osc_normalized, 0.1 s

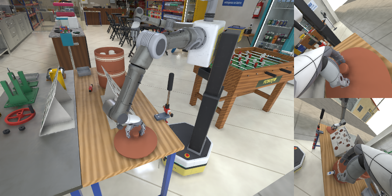R 645 18 1189, 0 0 -100, -27 96 0, 36, tips 14 25 134, 25 77 136, 6 77 136, -11 43 71. L 159 705 853, 0 0 -100, 50 86 0, 55, tips 13 -15 134, 25 -86 136, 7 -85 136, -11 -44 72. Base. Camera -190 1180 1481, 43 -72 -54, -85 -53 4

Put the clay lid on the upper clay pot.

[0.000, 0.000, 0.000, 0.000, 0.000, 0.000, 0.30, 0.000, 0.000, 0.000, 0.000, 0.000, 0.000, 0.000, 0.000, 0.000, 0.000, 0.000, 0.000, 0.000, 0.000, 0.000, 0.000, 0.000, 0.000, 0.09, 0.002, -0.009, 0.000, 0.000, 0.012, 0.000, 0.000, 0.010, 0.000, 0.000, 0.000, 0.000, 0.000, 0.000, 0.000]
